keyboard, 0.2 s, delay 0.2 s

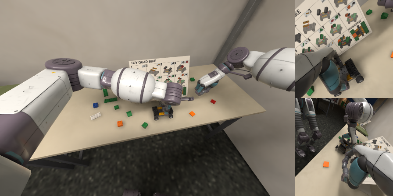R 347 477 428, 0 100 1, -99 0 -16, 0, tips 23 51 131, 32 64 133, 8 55 81. L 109 556 353, 0 98 -18, 14 -18 -97, 13, tips 25 -34 133, 26 -80 135, 9 -56 78. Base. Head 6 51. Camera 605, 0 77 63, 100 0 0

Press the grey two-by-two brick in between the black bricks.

R> thumb 0 -1 0 index 0 2 0 middle 0 1 2 L> d1 f2 x13
